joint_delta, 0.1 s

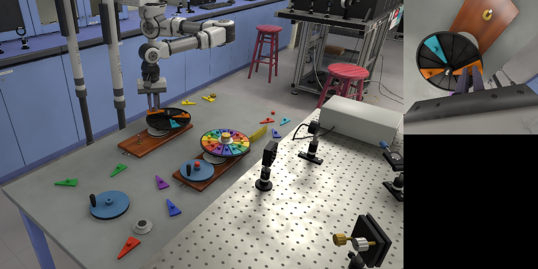R joints -4 93 94 127 -90 -85 -71, 440 -330 113, 1 0 -100, -78 -63 -1, 10. Torso joints 631. Base. Camera 1123 -1283 693, -37 77 -52, 89 45 2

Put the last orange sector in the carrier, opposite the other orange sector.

R500485522499525511499497 B500500500
